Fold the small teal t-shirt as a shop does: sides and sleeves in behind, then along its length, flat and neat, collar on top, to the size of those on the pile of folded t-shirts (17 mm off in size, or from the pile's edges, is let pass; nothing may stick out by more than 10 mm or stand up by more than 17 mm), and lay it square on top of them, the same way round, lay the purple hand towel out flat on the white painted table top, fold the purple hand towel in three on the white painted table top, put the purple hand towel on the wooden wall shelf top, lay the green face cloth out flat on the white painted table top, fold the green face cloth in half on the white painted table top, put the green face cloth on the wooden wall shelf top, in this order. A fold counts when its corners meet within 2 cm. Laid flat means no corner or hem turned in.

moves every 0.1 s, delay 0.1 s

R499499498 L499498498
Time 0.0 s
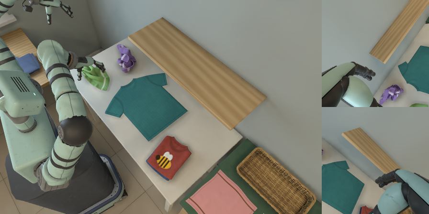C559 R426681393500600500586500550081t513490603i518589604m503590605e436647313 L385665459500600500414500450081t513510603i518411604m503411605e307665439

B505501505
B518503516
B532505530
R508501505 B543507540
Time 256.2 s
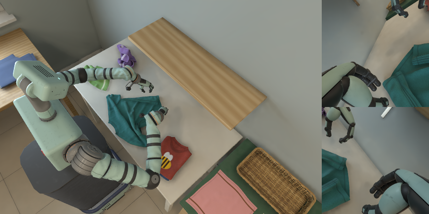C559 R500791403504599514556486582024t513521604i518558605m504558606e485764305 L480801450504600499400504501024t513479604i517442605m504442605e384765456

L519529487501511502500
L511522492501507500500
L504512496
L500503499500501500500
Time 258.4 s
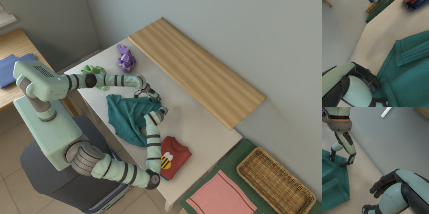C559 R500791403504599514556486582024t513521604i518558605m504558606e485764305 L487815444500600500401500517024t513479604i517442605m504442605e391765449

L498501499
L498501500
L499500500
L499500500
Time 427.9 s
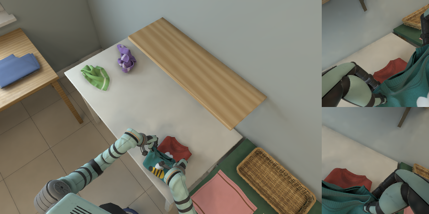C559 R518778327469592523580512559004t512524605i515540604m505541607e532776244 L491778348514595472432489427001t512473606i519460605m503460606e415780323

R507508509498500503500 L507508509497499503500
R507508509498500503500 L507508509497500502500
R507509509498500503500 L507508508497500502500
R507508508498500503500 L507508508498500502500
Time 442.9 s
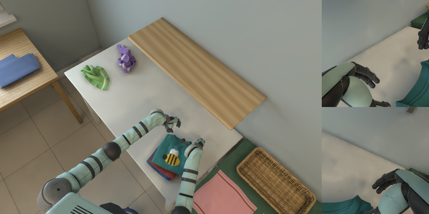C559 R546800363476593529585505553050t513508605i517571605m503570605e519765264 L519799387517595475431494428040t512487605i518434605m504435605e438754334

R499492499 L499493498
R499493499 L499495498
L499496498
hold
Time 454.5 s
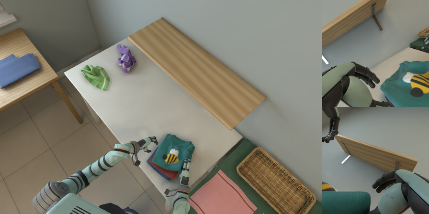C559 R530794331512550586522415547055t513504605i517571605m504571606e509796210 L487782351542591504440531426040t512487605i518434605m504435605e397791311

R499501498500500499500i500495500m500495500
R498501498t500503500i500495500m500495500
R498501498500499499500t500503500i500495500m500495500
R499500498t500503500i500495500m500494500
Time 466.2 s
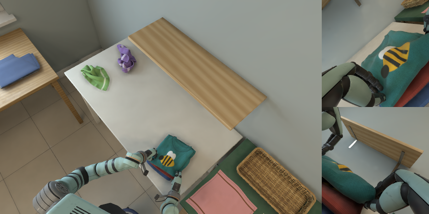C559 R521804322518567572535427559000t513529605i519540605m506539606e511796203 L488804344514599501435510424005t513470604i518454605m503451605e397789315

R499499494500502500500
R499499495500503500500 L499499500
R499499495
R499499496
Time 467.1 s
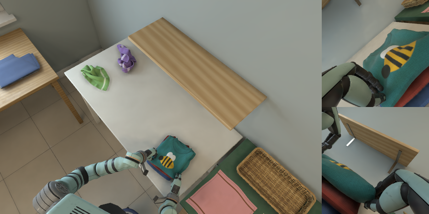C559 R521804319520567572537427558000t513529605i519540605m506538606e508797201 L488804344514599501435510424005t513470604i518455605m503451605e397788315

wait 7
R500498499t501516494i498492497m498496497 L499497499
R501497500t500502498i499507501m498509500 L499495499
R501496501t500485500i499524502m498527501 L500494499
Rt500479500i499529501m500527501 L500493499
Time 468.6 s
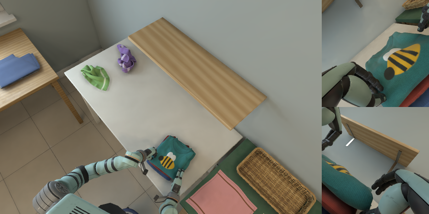C559 R521803320520567571537427558049t513508604i518570605m503569605e510796202 L487801344514599501435510424006t513471604i518455605m503451605e398788316

R501496501i500501500 L500493500t500503500i500493500m500496500
R501496501 L500493499
R501497501 L500493499
R500497500 L499494499
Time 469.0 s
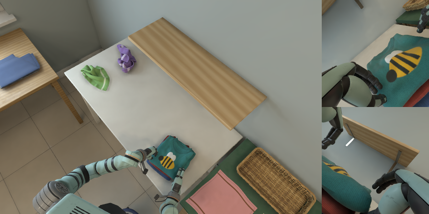C559 R522802321520567572537427558051t513508604i518571605m503571605e511796202 L488798344514599501435510424013t513473604i518449605m503448605e399787317

R500496500 L499496499
R501496501e496502502
R501497501e496502502
R500497500e501500502
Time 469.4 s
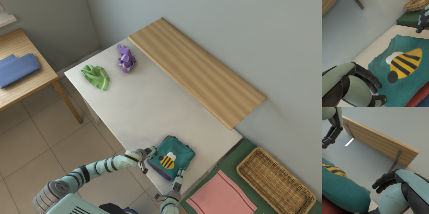C559 R523801321520567571537427558051t513508604i518571605m503571605e510796203 L488798344514599501435510424014t513474604i518448605m503448605e399788317

R500497500e502499501
Re500500501
hold
hold
R500499497 L499496504t500504500i500496500m500496500
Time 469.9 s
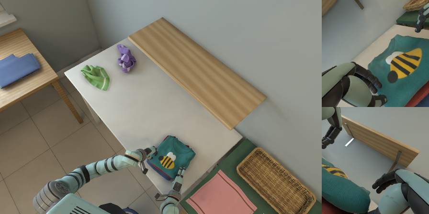C559 R523800322520567572537427558051t513508604i518571605m503571605e511796203 L488798344514599501435510424014t513474604i518448605m503448605e399788317

R502499494 L498494508t500509500i500490500m500491500
R504498492 L498494512499499500500t500514500i500486500m500486500
R505497492500501500500 L498494516t500515500i500485500m500485500
R506496494497502503500 L499495517499499500500
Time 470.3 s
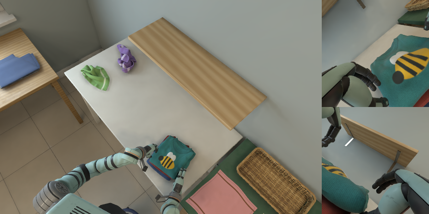C559 R524800319520567571537427558051t513508604i518571605m503571605e512796200 L487796349514599500436509424035t513484604i518437605m503437605e399786319

R508494495493503506500 L500497516
R510493497490504508500 L501498515
R511492500489504509500 L501498515500499501500
R511492502489504509500 L501498514
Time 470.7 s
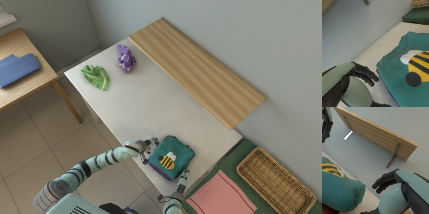C559 R528799318517576562547438563051t513508604i518571605m503571605e522792204 L487795356514599500437508423050t513492604i518429605m503429605e400783323

R511492503489504509500 L502498513
R511494505489504509500 L502498512500499500500
R510495507489504508500 L502499512
R510497508489504507500 L503500512500499500500
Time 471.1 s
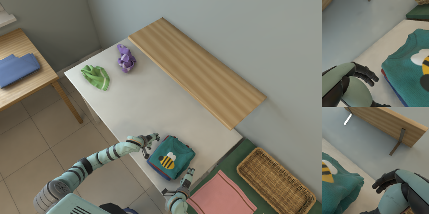C559 R533797319509587548558456569051t513508604i518571605m503571605e531788213 L488795362513599499438507422051t513492604i518429605m503429605e402781325

R511499510488505506500 L504501511500499500500
R511501513488506506500 L504503510500499500500
R511502514488505506500 L504504510500499500500
R511503515489505506500 L504504510500498500500
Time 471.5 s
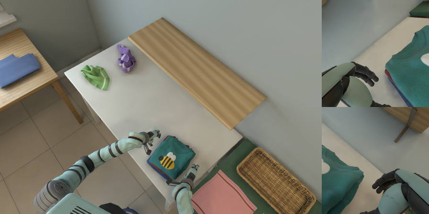C559 R538798324503595531567475570051t513508604i518571605m503571605e536782225 L490797367512599499439507421051t513492604i518429605m503429605e404780327

R510504515490505506500 L504504508
R508503513492504504500 L503504506500499500500
R505501509494502503500 L502502504
R502500505 L501500501500500500500
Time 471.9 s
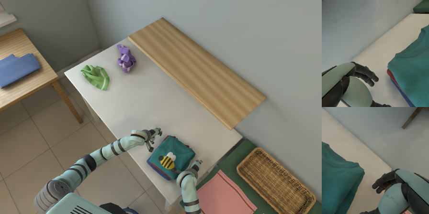C559 R542801330497599517572491568051t513508604i518571605m503571605e537777235 L492800371512599498440506420051t513492604i518429605m503429605e406779328

hold
hold
hold
R501501499500500500500t500498500i500502500m500502500 L500500499t500502500i500498500m500498500
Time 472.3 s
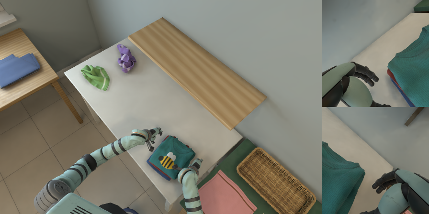C559 R542801331496599516573492568051t513508604i518571605m503571605e537777236 L492800371512599498440506420051t513492604i518429605m503429605e406779328

R501504500t500495500i500505500m500505500 L501503499499499500500t500505500i500495500m500495500
R502507501499499501500 L502506499499499501500
R502509502 L503506498500499501500
R501509502499499501500 L504506497500498500500
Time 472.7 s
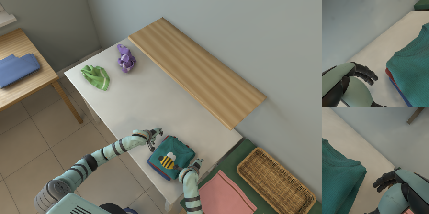C559 R543804332495599514572494569059t513503604i518575605m503575605e536777236 L493803371511599498441505419059t513496604i518425605m503425605e407779327

R500507501499499501500 L504506497499498500500
R499505501499499501500 L504505497
R498504502499498501500e494502505 L504504496500499501500
R495502504 L504503496
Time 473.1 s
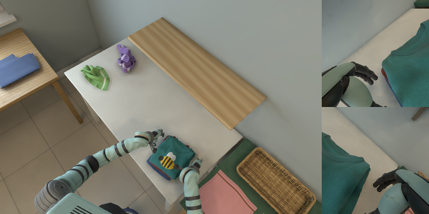C559 R543807333493599512571496571060t513503604i518575605m503575605e535778237 L495806370510599497443503418060t513497604i518424605m503424605e409780326

R492501505 L504502496
R491500506 L502500497
R492499505 L501499498
R494498504
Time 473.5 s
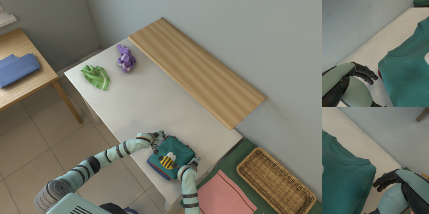C559 R539808335493599512570497571060t513503604i518575605m503575605e532778240 L497807369510599497443503418060t513497604i518424605m503424605e411780326

R495498503
hold
L499498499
R500498499
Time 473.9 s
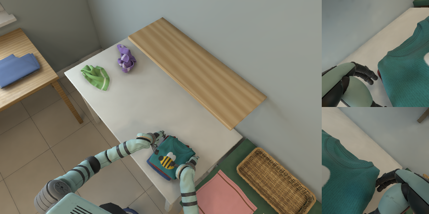C559 R538808336493599512570497571060t513503604i518575605m503575605e532778241 L497806369510599497443503418060t513497604i518424605m503424605e411780326

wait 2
R499498500
R498498500
R497498501
R496498502
R496499502
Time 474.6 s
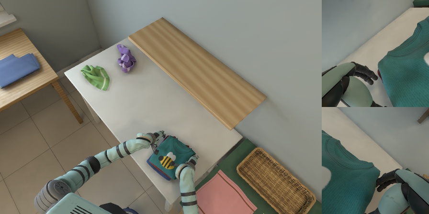C559 R537808337493599512570497571060t513503604i518575605m503575605e531778242 L497807369510599497443503418060t513497604i518424605m503424605e410780326

R496499502
R497498502
R498498501
hold
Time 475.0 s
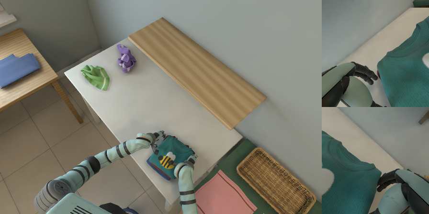C559 R536808338492599512570497571060t512503604i518575605m503575605e531778243 L497807369510599497443503418060t513497604i518424605m503424605e410780326

Rt501500501
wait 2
Rt502500500
Rt502499500i500499500
Rt501504500i500496500m500498500
Rt501510500i500492500m500496499 L499499500499501499500
Rt501511500i500492500m500495499 L497500501498503498500
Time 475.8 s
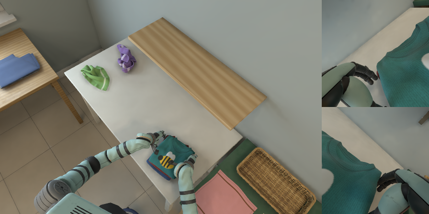C559 R536808338492599512570497571058t512504605i518573605m503575605e531778243 L497807369510599497443503418060t513497604i518424605m503424605e410780326

R499498499t501507500m500496500 L496501503497505496500
Rt501504500i500496500m500495501 L496502503496506496500
R499497499i500497500 L497503502496505496500
R499496499t500501500m500496500 L498504501496504497500
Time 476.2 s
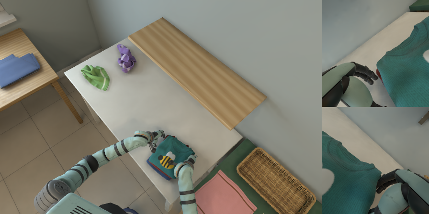C559 R536808338493599512570497571043t512512605i518566605m503569605e531778242 L496808370515598491437502422060t513497604i518424605m503424605e407779327

R498496500i500498500m500496500 L499504499498503498500
R498496501i500498500 L501503498
R497497502
R496498502t501501500i500498500m500498500
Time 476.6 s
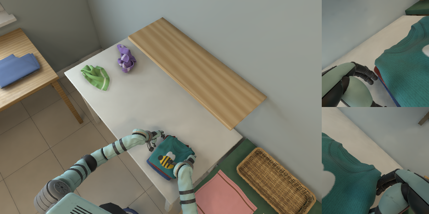C559 R535807339493599512570497571039t512513605i517563605m503564605e530777243 L495810370517598488435502424060t513497604i517424605m503424605e406779327

R496498502
R496499502 Li501500501
R497499501m500499500
hold
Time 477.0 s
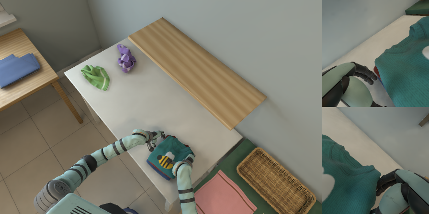C559 R534807340493599512570496571037t508513605i517562605m503563605e530777244 L495810370517598488435502424061t513497604i517424605m503424605e406779327

hold
Rt505502500i500499500m500499500
Li502501500
hold
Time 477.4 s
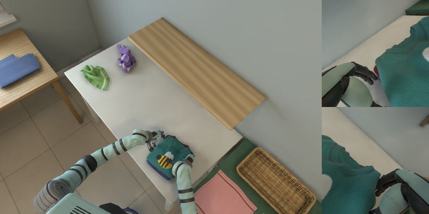C559 R534807340493599512570497571036t508513604i517561605m503562605e530777244 L495810370517598488435502424061t513497604i517424606m503424605e406779327

hold
Li502502500
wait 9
Li502502500
hold
hold
hold
hold
hold
Li501503500
hold
hold
hold
Li501502501
hold
hold
hold
hold
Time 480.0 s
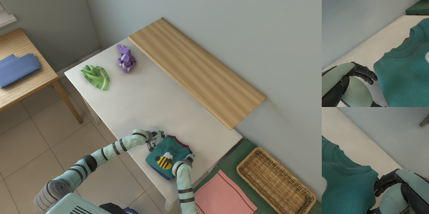C559 R534807340493599512570497571035t508514604i517561605m503561605e530777244 L495810370517598488435502424060t513497604i518425605m503424605e406779327

Li501501500
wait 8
Li502500499
hold
Li502500500
hold
hold
Rt505500500i500503500m500503500
Rt506494500i500509500m500508500
Rt506487500i500514500m500512500
Rt507486500m500511500
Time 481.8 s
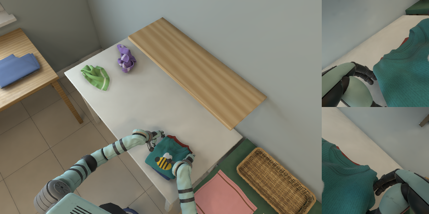C559 R534807340493599512570497571047t509509604i517569605m503568605e530777244 L495810370517598488435502424061t513497604i518424605m503424605e406779327

Rt508488500
Rt509493500
Rt509497500
Rt509500500 Li501502500
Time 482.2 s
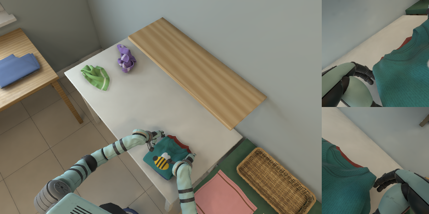C559 R534807340493599512570497571066t511497604i517575605m503575605e530777244 L495810371517598488435502424061t513497604i518423605m503424605e406779327

Rt504506501i500497500m500499500
Rt502513501i500493500m500497499 Li501503500
Rt502518501i500490500m500495499 Li501503501
Rm500495500 Li501504501
Rt503509500m500495500
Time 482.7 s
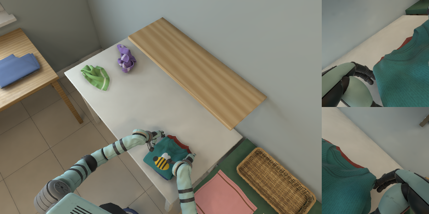C559 R534807340493599512570497571049t510508605i517567605m503572605e530777244 L495810371517598488435502424061t513497604i518423605m503424605e406779327

Ri500497500m500495501
Rm500495500
Rt502498500i500499500
Rt502499500 Li500503500
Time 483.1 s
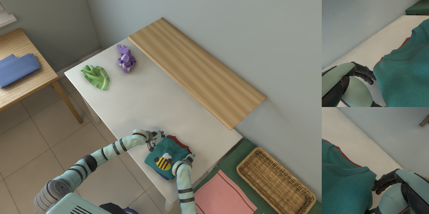C559 R534807340493599512570497571039t511513604i517564605m503566605e530777244 L496810371517598488435502424060t513497604i518424606m503424605e406779327

Ri500499500m500498500
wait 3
R501498498 L499499499i501501500
R504497496t502498500i500503500m500504500 L498499500
R507497494t502492501i500511501m500511501 L497498501
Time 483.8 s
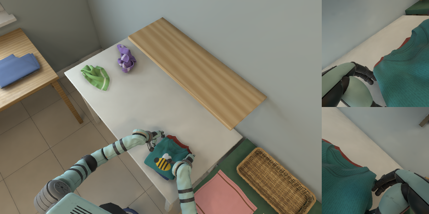C559 R534807340493599512570497571039t511512604i517563605m504563605e530777244 L495810370517598488435502424060t513497604i518426605m503424605e406779327

R509496492t501487500i500516500m500516500 L496497502499500500500
R510496491i500513500m500513500 L495496502i500499500
R510497491 L495495503
R508497492 L496496503i499498500
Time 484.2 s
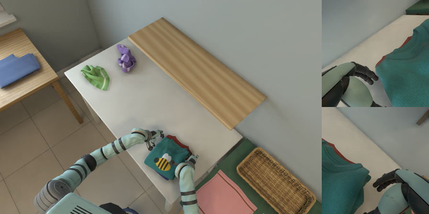C559 R538806337493599512570496571066t513500605i517579606m503579605e533777240 L494810372517598487435501424060t513497604i518426605m503424605e405779328

R505498494 L497496502
R503499496t500499500
hold
hold
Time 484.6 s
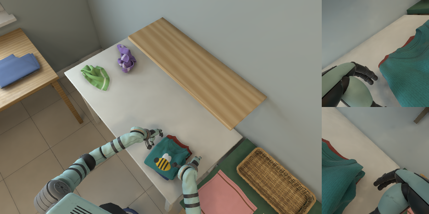C559 R541806335492599512570497571069t513498604i517580606m503580605e534777239 L493809373517598487435501424061t513497604i517424605m503424605e404779328

hold
R500496500t500506500i500496500m500495500 L497493496502503502500t500505500i500495500m500495500
R500493500t500511500i500491500m500489500 L494488494505506503500t500510500i500490500m500490500
R500490500t500512500i500490500m500488500 L491483491507508504500t500513499i500488499m500487500
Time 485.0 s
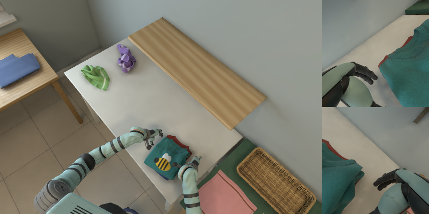C559 R541804335493599512570497571061t513503605i517576606m503576605e534777239 L492807372514598490431502427070t513502604i517419606m503420605e403778329

R500489500t500511500i500490500m500488500 L488480488508510505500t500509499
R500489501t500511500i500490500m500490500 L487480487509512506500
R500489501t500505500i500491500m500495500 L487483487510513506500
R500489501t500503500m500496500 L487486485507515504500
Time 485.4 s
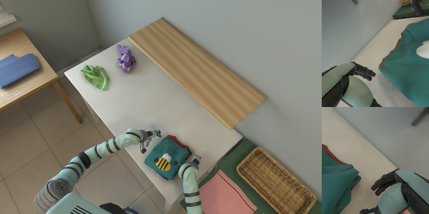C559 R541800336493599512570497571036t513515605i517564606m503563605e536775241 L486799367505600502420506441081t513511603i517411604m503411605e397777331

R500490501t500503500 L487489483504517502500
R499491502t500504499i500496499m500498499 L487491481502517500500
R498491503t500501500i500500499m500499500 L489492479501518500500
R497491504t500501500 L491493477502518500500
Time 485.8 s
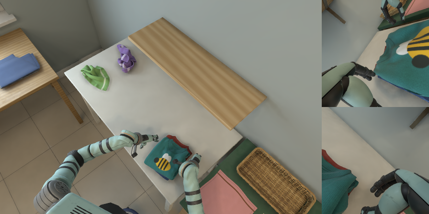C559 R541797337493599512570497571029t513518604i517559605m504560605e537773243 L481795359505600506407507464081t513511603i517411604m503411605e388775332

R497491504 L492493476502517500500
R497492504 L494494475501517500500
R497493504 L496495474501518500500
R497493504 L497496475501518500500
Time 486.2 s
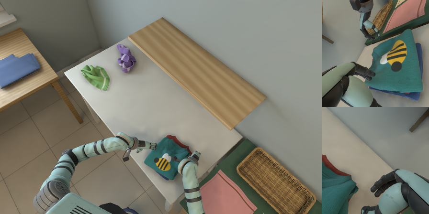C559 R539794339493599512570497571030t513518604i517561605m504560605e536771245 L478793348507599508401508490081t513511603i517411604m503411605e383773333

R497493504 L498497476502518500500
R497494504501500500500 L500498477502518500500
R497495504502501499500 L502499478502517500500
R497496504502501499500 L504501477502517501500
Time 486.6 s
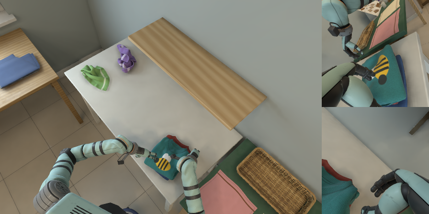C559 R538792342493599513571495570030t513518604i517561605m504560605e536770248 L478793339510599510402508517081t513511603i517411604m503411605e382772334

R497496504503501499500 L505503475502518501500
R497496505503501499500 L506504475503518500500
R496496505502501499500 L507505476503517500500
R495496506502501499500 L507507479502517501500
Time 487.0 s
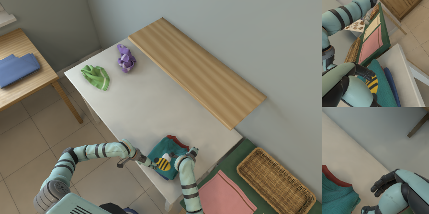C559 R537791344495598517572492569030t513518604i517561605m504560605e534770249 L481795328512599511410506543081t513511603i517411604m503411605e386772334

R495497506503501499500 L507509483502517501500
R495498507 L507514487502514500500e512507495
R495498508501501500500 L506518491502511500500e510510492
R495498508 L504519495501507501500
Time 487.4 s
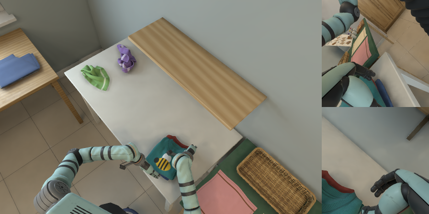C559 R535790348496598519573490568030t513518604i517561605m504560605e532770252 L484802323513598512421503562081t513511603i517411604m503411605e391775333

R495499506 L502517497501504501500
R497498502 L501509498
L500502499500501500500
hold
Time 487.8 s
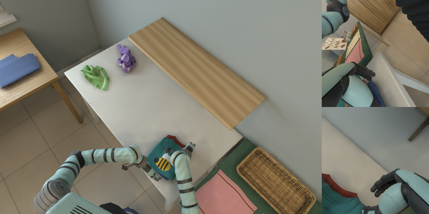C559 R533790350496598520573490568030t513518604i517561605m504560605e530769254 L485807322513599511424502565081t513511603i517411604m503411605e392776331

hold
L501498500
L502498501
L502498502
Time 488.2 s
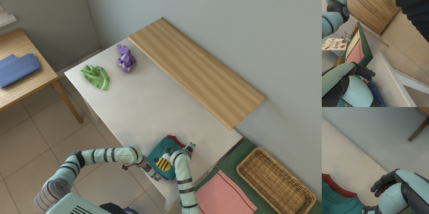C559 R533790350496598520573490568030t513518604i517561605m504560605e530769254 L485807323513599511424502565081t513511603i517411604m503411605e393776331

L503498503
L503498503500499500500
L503498503
L503498503
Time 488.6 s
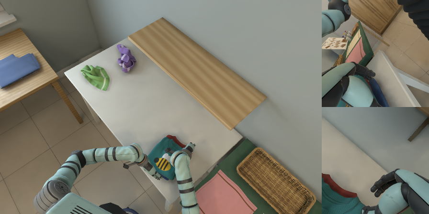C559 R533790350496598520573490568030t513518604i517561605m504560605e530769254 L487807325513599511424502564081t513511603i517411604m503411605e394776332

L503498503
L503498504
L503498504
L502498504
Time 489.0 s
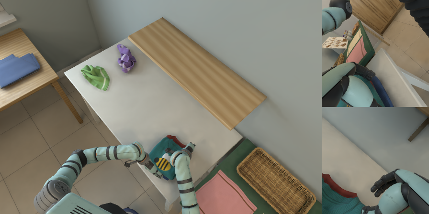C559 R533790350496598520573490568030t513518604i517561605m504560605e530769254 L488806327513599511424503565081t513511603i517411604m503411605e395775333

L501498505
L501498505
L500498504
L500499503
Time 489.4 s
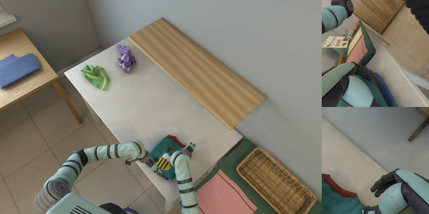C559 R533790350496598520573490568030t513518604i517561605m504560605e530769254 L489806329513599511424503565081t513510603i517411604m503410605e396774334

L500499503
hold
hold
hold
R500499498 L495495495500499499500t500495501i500505501m500506500
